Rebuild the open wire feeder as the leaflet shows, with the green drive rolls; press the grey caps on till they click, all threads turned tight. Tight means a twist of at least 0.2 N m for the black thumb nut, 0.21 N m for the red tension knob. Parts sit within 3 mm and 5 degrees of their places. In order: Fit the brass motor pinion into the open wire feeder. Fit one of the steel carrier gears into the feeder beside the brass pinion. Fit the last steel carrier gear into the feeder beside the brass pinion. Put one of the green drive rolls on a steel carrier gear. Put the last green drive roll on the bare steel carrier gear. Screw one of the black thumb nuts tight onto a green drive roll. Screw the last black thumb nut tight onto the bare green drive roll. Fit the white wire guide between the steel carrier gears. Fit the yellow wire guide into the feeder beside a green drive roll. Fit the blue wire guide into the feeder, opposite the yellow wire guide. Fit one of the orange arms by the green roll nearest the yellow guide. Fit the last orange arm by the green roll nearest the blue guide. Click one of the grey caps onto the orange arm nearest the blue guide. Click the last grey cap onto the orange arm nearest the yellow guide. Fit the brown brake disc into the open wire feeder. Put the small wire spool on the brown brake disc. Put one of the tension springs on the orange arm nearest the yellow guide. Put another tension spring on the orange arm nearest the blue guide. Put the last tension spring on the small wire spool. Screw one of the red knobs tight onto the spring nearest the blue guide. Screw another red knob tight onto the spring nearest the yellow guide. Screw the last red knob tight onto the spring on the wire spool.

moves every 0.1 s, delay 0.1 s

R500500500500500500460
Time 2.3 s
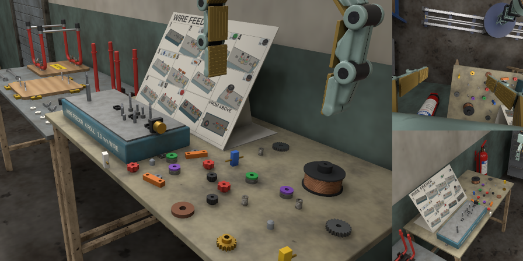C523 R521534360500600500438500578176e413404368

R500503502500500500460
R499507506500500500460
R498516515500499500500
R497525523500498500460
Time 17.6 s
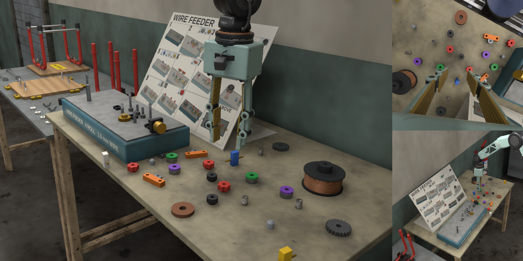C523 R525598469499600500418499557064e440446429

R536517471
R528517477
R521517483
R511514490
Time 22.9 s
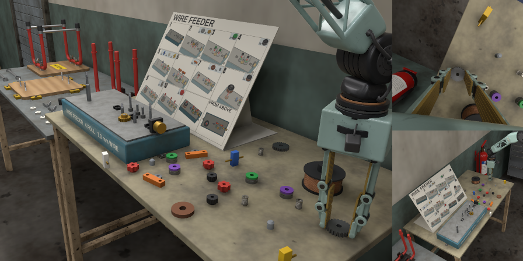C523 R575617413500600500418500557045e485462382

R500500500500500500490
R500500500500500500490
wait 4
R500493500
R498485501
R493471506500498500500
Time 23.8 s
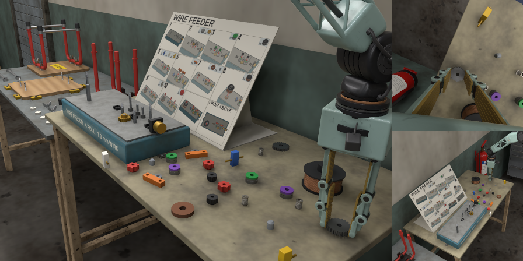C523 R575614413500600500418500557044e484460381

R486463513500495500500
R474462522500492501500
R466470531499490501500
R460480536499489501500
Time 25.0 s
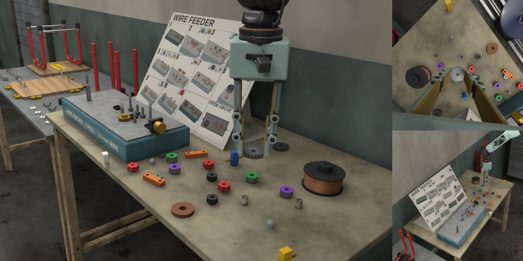C523 R529590452501600499401501512044e452430403

R457490539501487502500
R458489539501487501500
R457490539500487501500
R457490538500487501500
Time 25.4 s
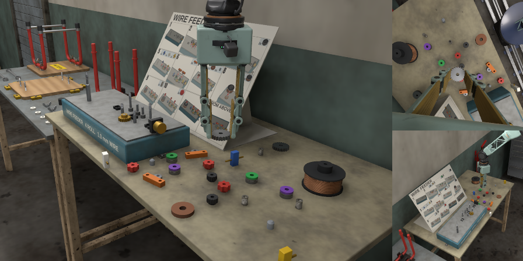C523 R508586470502600500400502491044e440425411

R457490538500487502500
R457490538500487502500
R458490538501487502500
R458489538501487501500
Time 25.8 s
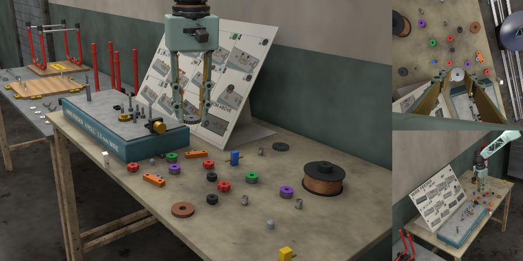C523 R492582484501600499403501474044e429421419

R458489538501487501500
R458490539500487501500
R458491538500488501500
R457491538501488502500
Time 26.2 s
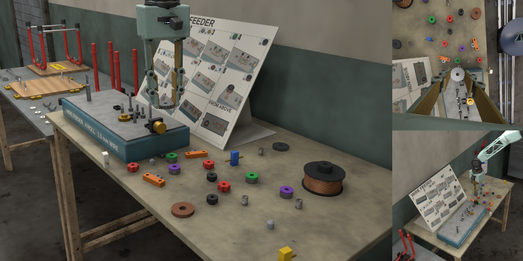C523 R471577501501600499411501455044e417419426

R457492538501487502500
R459499537501487501500
R464508533501489501500
R475518523501492501500
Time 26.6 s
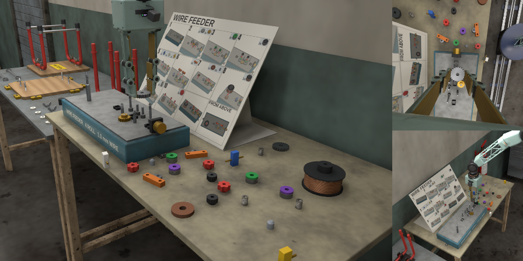C523 R456577514501600499419500441044e407421435

R486523513
R495520505502499501500
R499513500
R501506499
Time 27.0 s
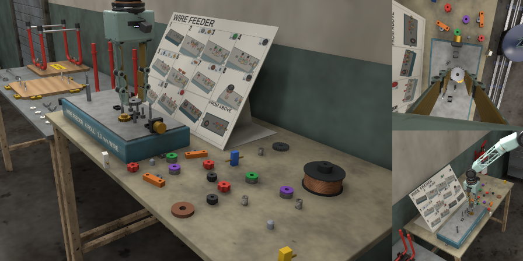C523 R452585518500600500421500438044e407425439

hold
hold
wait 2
R500504500
R500510500
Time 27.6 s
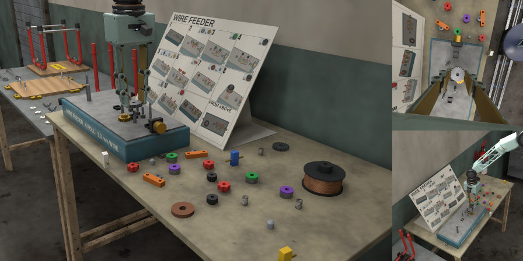C523 R452586518500600500421500438044e408425439

R500514500
R500514500
R500515500
R500516500
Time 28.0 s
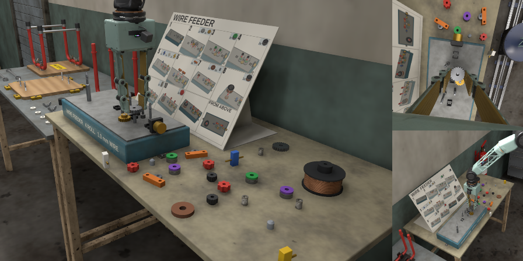C523 R452592517500600500421500438044e409429442

R500516500
R500514500
R500511500
R500507500
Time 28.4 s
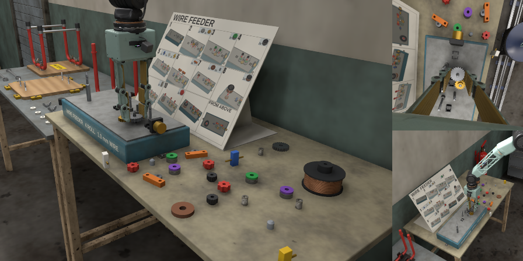C523 R452598517500600500421500438044e410432444

hold
R500501500
hold
hold
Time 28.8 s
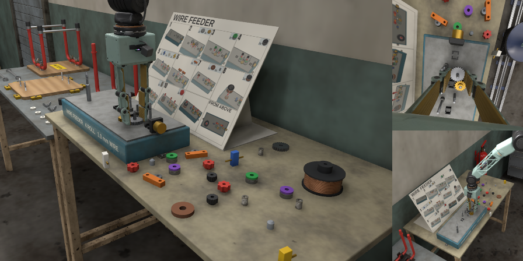C523 R452600517500600500421500438044e410432444

hold
R500500500500499500510
R500500500500499500505
R500500500500500500500
hold
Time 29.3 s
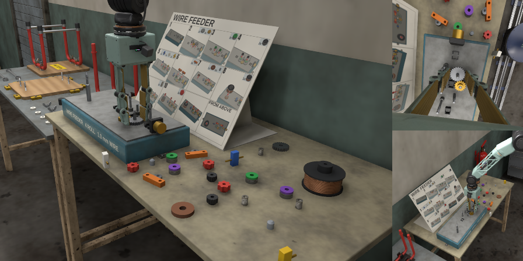C523 R452600517500600500422500438054e410432444

R500500500
hold
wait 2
R500498500
R500493500
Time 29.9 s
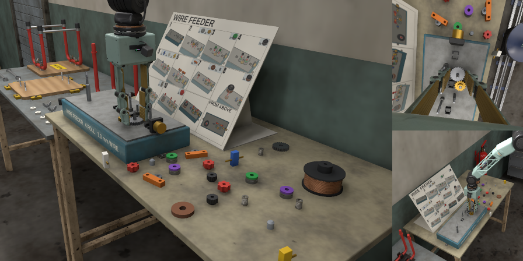C523 R452599517500600500422500438050e410432444

R500486500
R500473500
R500461500
R502451498500501500500
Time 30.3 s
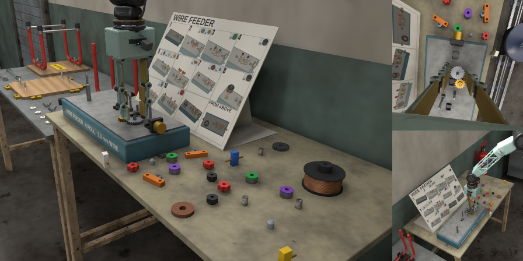C523 R452591517500600501422501438050e408426440

R507450495499502500500
R519456489499506501500
R531466482499509501500
R542483476500512500500
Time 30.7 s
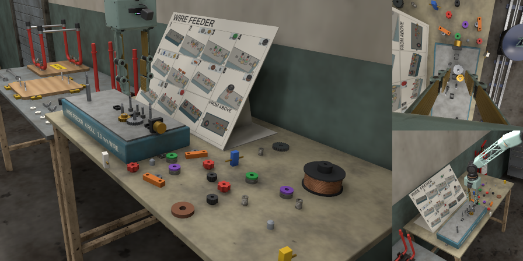C523 R457572514501600501418501443050e408418431

R547495475500514500515
R549506475500516500500
R549513476500516500500
R548515477500516499500
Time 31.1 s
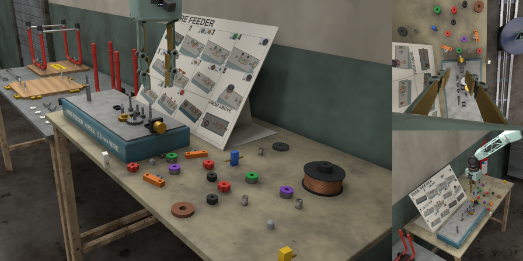C523 R480571503500600501407500463065e419420425

R549515480500516498500
R549517482500517498500
R550516484500518498500
R550517486501518498500
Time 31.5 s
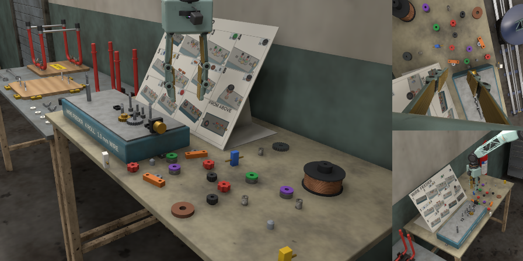C523 R498577496500600501401500484065e432428423

R548517490501517498500
R547517493501518497500
R547518496501518497500
R545517499501518498500
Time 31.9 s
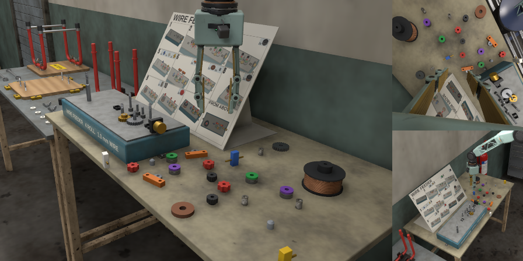C523 R518584493501600502401501511065e445439423

R543517502501518498500
R541518506501518498500
R540518508502518497500
R540517511502518497500
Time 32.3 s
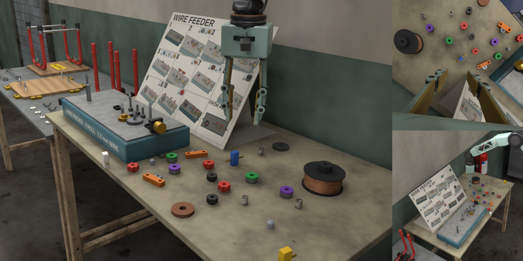C523 R536590495501600502407501537065e456454425

R538517515502518497500
R536518519502517498500
R535518521502517498500
R533519523502517498500
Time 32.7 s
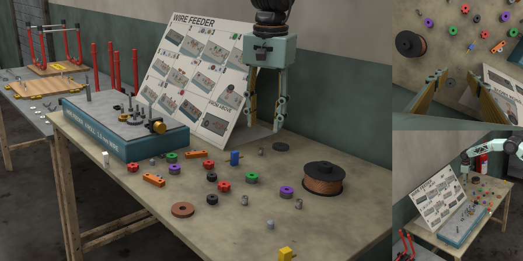C523 R551597501503600503419500559065e464475429

R529520524502516498500
R523521521502513497500
R517521517502509497500
R510516511502505498500
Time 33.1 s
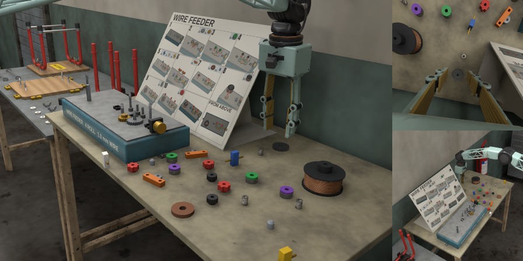C523 R562605510504600503434500575065e470499434

R505511506
R501506503
hold
hold
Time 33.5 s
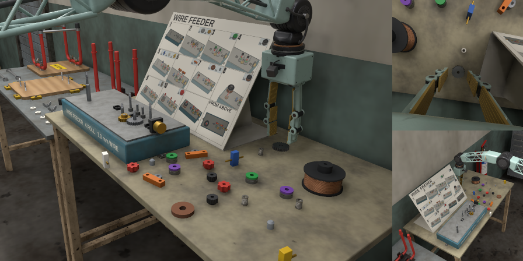C523 R564609512505600504436500577065e470502435

hold
hold
hold
hold
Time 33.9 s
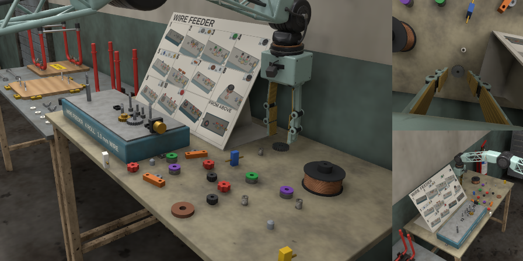C523 R564609512505600504436500577065e470502435

R500500501
hold
hold
hold
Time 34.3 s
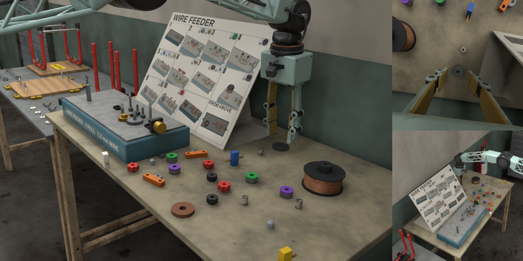C523 R564609512505600504436500577065e470502435

R500504500
R500509501
R501515501
R501517501
R500514500
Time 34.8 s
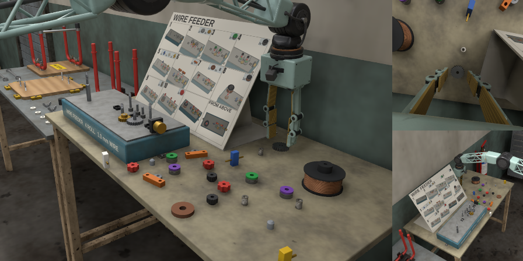C523 R564613513505600504436500577065e470506435

R500510500
hold
hold
hold
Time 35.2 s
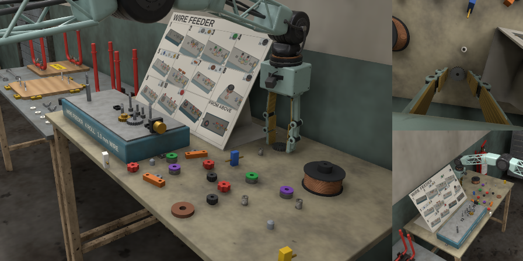C523 R564617513505600504436500577065e471507435

hold
R500501500500501500500
R500500500500501500460
R500500500500500500460
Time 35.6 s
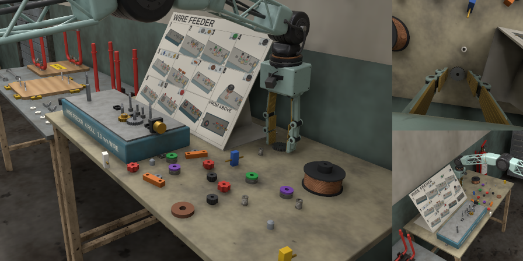C523 R564617513505600504437500577065e471507435

R500500500500500500460
R500500500500500500460
R500500500500500500460
R499500500500500500490
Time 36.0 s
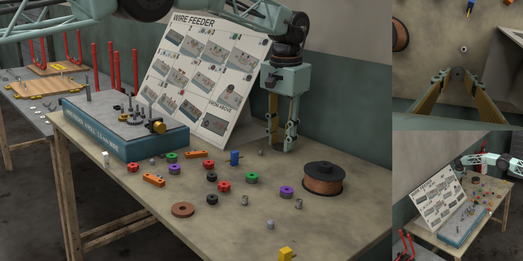C523 R564617513505600504437500577045e471507435

R500500500500500500490
R500500500500500500490
hold
hold
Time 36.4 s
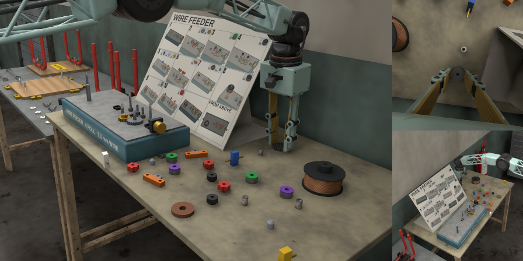C523 R564617512505600504437500577044e471507435

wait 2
R500494500
R499485499
R497470498500499500500
R494460496500498500500
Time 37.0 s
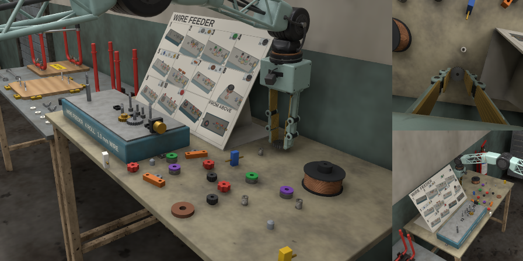C523 R564611512506600505436500577044e470501435

R488453492500496500500
R482452489499494501500
R475457485499492501500
R471464483498491502500
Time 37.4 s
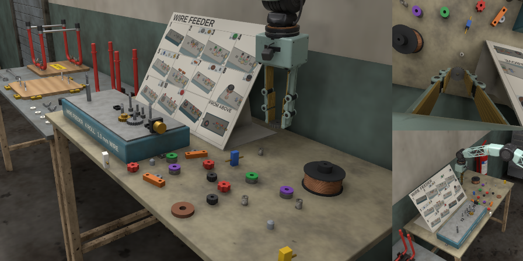C523 R557592508506600506430500571044e464475430

R464470480498489502500
R458475479498487502500
R452481478498485502500
R450486480498484502500
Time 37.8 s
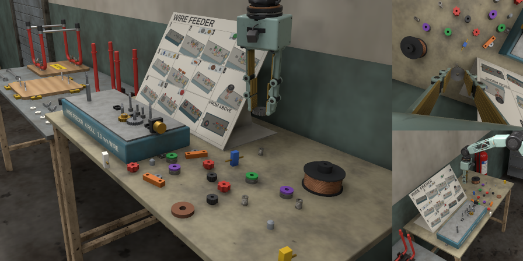C523 R540582499506600506418501557044e453449424

R448491483498483503500
R448495486497482503500
R448499490497482503500
R448500494498482503500
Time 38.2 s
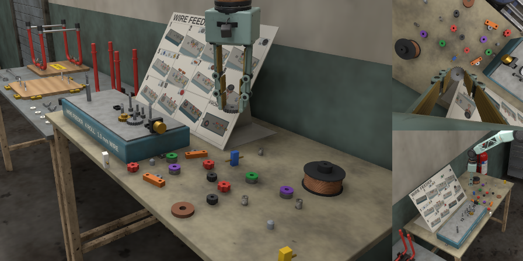C523 R518580492504600506406502535044e441432420

R449500498498482502500
R450500502499481502500
R451501507499481502500
R452500511499482502500
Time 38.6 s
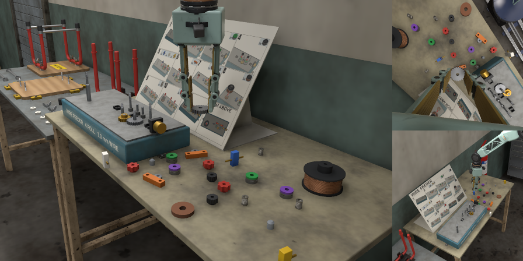C523 R494580492502600506400502505044e430423420

R452500515499482502500
R453501519499482502500
R454500523500482502500
R455501527500482502500
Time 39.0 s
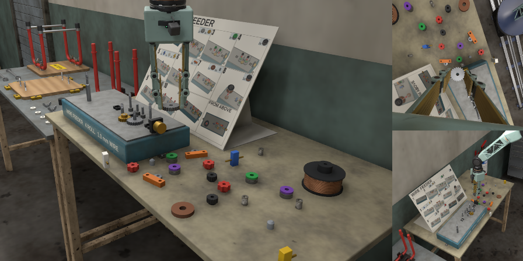C523 R477580499500600505402501482044e420419424

R455501531500482502500
R457501534501482502500
R459501537501483502500
R461500539501484501500
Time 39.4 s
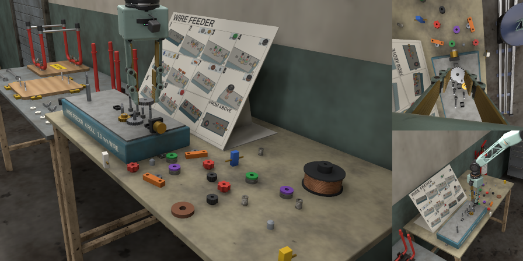C523 R458580512498600505410500457044e411420432

R463502541501485501500
R467503539502485501500
R473505534502488501500
R480509528502491501500
